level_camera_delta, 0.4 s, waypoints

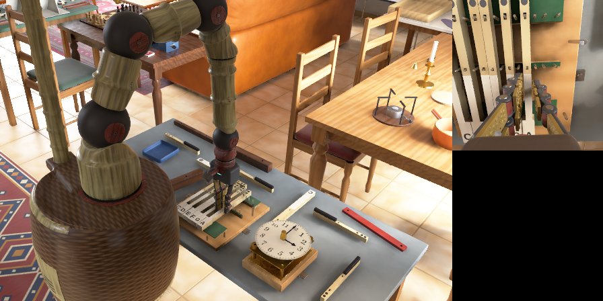R 12 1040 1250, 0 100 -1, 74 0 -67, 15. Base. Camera 1095, 1 54 84, 100 -2 0

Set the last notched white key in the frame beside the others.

R496449548500514499512 B500500500
